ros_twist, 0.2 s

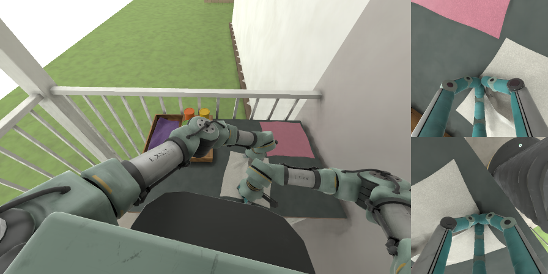R 338 -115 16, -2 0 -100, -48 88 1, 0, tips 0 -8 144, 5 2 143, -8 4 144. L 563 -135 15, 34 -3 -94, -48 -87 -15, 1, tips 0 13 143, 6 -3 141, -6 -3 142. Base. Head 12 52. Camera 97 14 707, 61 12 -79, 20 -98 0

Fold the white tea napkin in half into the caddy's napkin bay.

right_twist: {linear: {x: 0.000, y: 0.000, z: 0.000}, angular: {x: 0.00, y: 0.00, z: 0.00}}
right_gripper: {position: 0.000}
right_thumb: {thumb_x: 0.000, thumb_y: 0.000, thumb_z: 0.000}
right_index: {index_x: 0.000, index_y: 0.000, index_z: 0.000}
right_middle: {middle_x: 0.000, middle_y: 0.000, middle_z: 0.000}
left_twist: {linear: {x: -0.009, y: 0.003, z: -0.002}, angular: {x: 0.00, y: 0.00, z: 0.00}}
left_gripper: {position: 0.000}
left_thumb: {thumb_x: 0.000, thumb_y: -0.008, thumb_z: -0.001}
left_index: {index_x: -0.007, index_y: 0.005, index_z: -0.004}
left_middle: {middle_x: 0.006, middle_y: 0.004, middle_z: -0.003}
cmd_vel: {linear: {x: 0.000, y: 0.000}, angular: {z: 0.00}}
head: {pan: 0.00, tilt: 0.00}
